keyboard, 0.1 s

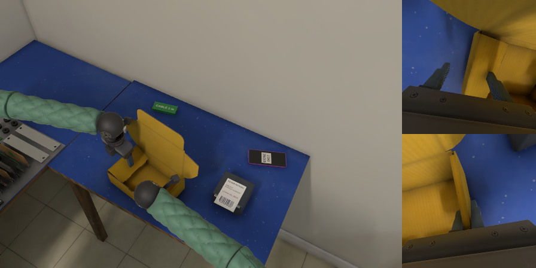R -60 1132 591, 30 87 38, 79 0 -61, 9. L -249 1077 733, 5 100 6, 79 0 -61, 78. Base. Camera 1154, 4 78 62, 100 -5 0

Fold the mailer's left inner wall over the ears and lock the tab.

R> x3 L> d4 f5 s2 i2 l2 x31
